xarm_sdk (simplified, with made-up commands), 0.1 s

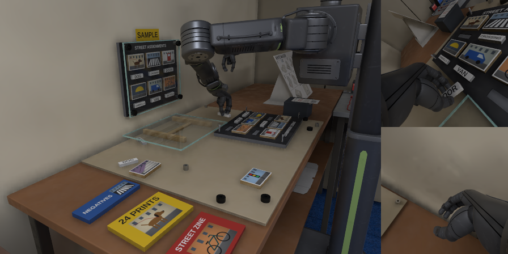R 543 -300 202, 0 0 -100, 98 -18 0, 24, tips 13 21 104, 20 57 105, 6 58 105, -8 34 55, -18 33 50. L 409 30 65, 1 1 -100, 18 98 1, 12, tips 13 -27 104, 20 -51 105, 6 -51 105, -9 -35 48, -18 -34 43. Base. Camera -80 1068 394, 51 -80 -32, -85 -53 -2
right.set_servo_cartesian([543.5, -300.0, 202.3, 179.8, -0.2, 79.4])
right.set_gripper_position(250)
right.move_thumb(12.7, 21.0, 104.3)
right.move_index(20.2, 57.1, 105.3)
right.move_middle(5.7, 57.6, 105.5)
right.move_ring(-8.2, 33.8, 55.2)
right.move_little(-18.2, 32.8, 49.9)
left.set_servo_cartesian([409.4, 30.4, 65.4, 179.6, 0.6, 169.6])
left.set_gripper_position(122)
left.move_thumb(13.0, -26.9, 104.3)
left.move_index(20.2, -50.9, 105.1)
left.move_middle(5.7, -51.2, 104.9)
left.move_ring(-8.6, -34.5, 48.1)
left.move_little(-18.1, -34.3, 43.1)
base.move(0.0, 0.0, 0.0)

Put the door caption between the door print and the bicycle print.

right.set_servo_cartesian([543.5, -300.3, 202.3, 179.8, -0.1, 79.4])
right.set_gripper_position(252)
right.move_thumb(12.8, 20.7, 104.4)
right.move_index(20.2, 56.3, 105.3)
right.move_ring(-8.2, 33.8, 55.3)
right.move_little(-18.1, 32.9, 50.0)
left.set_servo_cartesian([360.5, 48.8, 66.4, 179.8, 0.1, 146.7])
left.set_gripper_position(0)
left.move_thumb(13.9, -38.0, 101.0)
left.move_index(19.1, -45.0, 103.2)
left.move_middle(4.9, -45.6, 102.1)
left.move_ring(-8.6, -35.5, 47.1)
left.move_little(-18.1, -35.3, 43.1)
